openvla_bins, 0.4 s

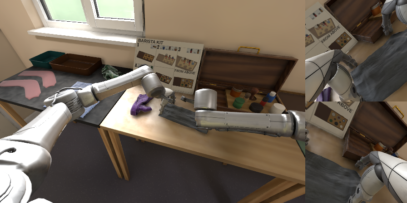R 252 79 708, 3 73 68, 63 -54 56, 98, tips 9 -6 134, 26 107 136, 7 108 135, -11 43 72. L 82 30 763, 3 73 69, -57 57 -58, 95, tips 10 5 134, 26 -107 136, 7 -107 136, -11 -43 71. Base. Head 17 41. Camera 547, 0 -75 -66

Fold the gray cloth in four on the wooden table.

128 117 118 128 128 128 236 128 128 128 128 128 128 128 128 128 128 128 128 127 114 115 128 128 128 237 128 128 128 128 128 128 128 128 128 128 128 128 128 128 128 128 128
